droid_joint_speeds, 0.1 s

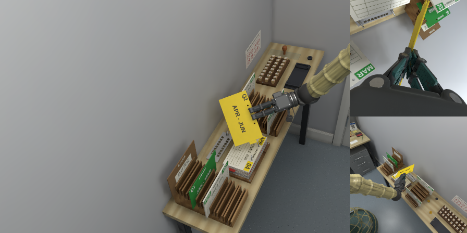R joints 154 4 -13 124 -59 61 81, 772 -213 227, 79 58 -22, -21 59 78, 2. Torso joints 457. Base. Camera 367 791 1317, 46 -55 -70, -85 -49 -17

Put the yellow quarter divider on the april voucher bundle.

[-0.18, -0.02, 0.51, 0.48, 1.69, 0.45, -0.22, 1.00, -0.013, 0.000, 0.000, 0.00]
